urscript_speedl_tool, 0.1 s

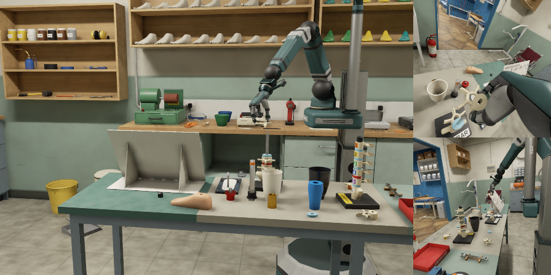R 243 243 1712, 19 96 -20, -92 10 -38, 24, tips 15 20 125, 15 74 125, 6 44 66. Base. Camera 546, 0 18 98, 100 0 0

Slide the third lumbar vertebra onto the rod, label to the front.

speedl(in_tool([0.039, -0.092, 0.036, -0.05, 0.21, 0.13]), a=5)
rq_move(231)
set_thumb([0.000, 0.000, 0.000])
set_index([0.000, 0.000, 0.000])
set_middle([0.000, 0.000, 0.000])
set_base([0.000, 0.000, 0.00])
